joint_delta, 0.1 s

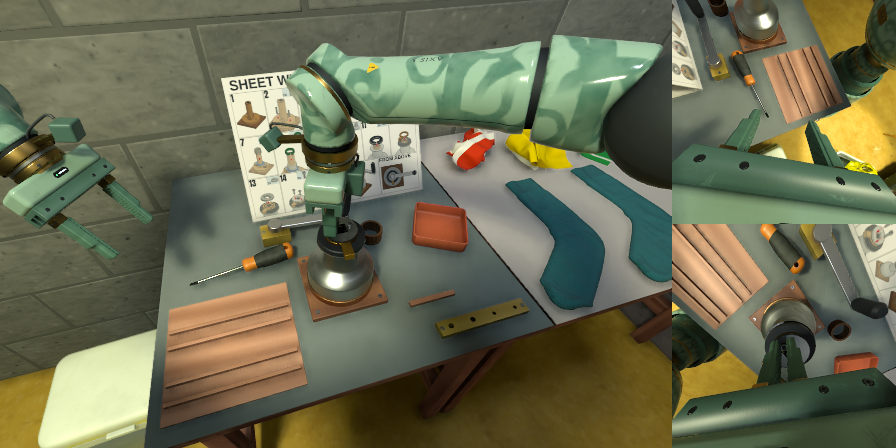R joints 113 -2 -107 71 -101 94 -47, 523 50 939, 0 -1 -100, 100 -5 0, 10. L joints 125 71 -124 93 -73 90 -116, 466 346 952, -10 -57 -82, -98 17 0, 63. Torso joints 260. Base. Head 6 46. Camera 180 8 1296, 69 7 -72, 10 -100 0

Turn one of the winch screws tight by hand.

R496504510509485506771490 L501501500502499500501500 B500500500 E501500
